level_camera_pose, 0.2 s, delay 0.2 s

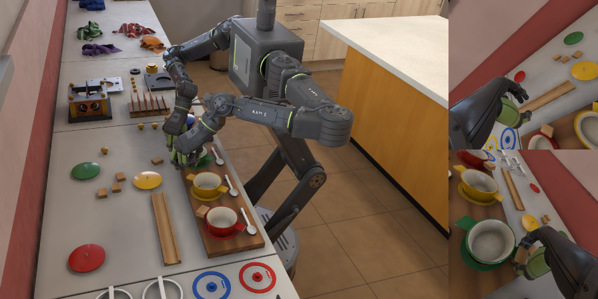R -142 871 1293, 3 100 -1, -47 0 -88, 34, tips 16 21 124, 24 70 125, 7 70 125, -10 43 56, -22 42 51. L -79 706 954, 0 100 0, 95 0 32, 23, tips 15 -28 124, 24 -66 126, 6 -65 125, -10 -40 66, -21 -39 59. Base. Camera 936, 2 56 83, 100 -4 0
R465718573503600499453500412034t500500500i500500500m500500500r500500500l500500500 L480677489500600500595500532023t500500500i500500500m500500500r500500500l500500500 B500500500

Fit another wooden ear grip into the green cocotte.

R466718572504600499453500412019t501516497i500492498m500492498r500499500 Lt500501500
